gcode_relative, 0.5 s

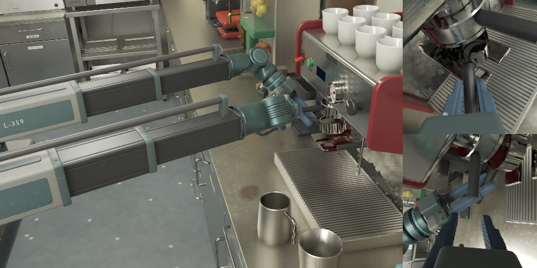R 847 255 256, 43 80 -42, 0 -46 -89, 33. L 929 310 193, 59 -44 -68, -73 -65 -21, 17. Camera 479 -788 786, 10 87 -48, 99 -14 -6

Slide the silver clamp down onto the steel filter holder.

T1 G91 G1 X32.4 Y-1.0 Z2.9
T2 G91 G1 X4.3 Y-4.9 Z-16.0 A4.1 B3.4 C0.1 S0.4
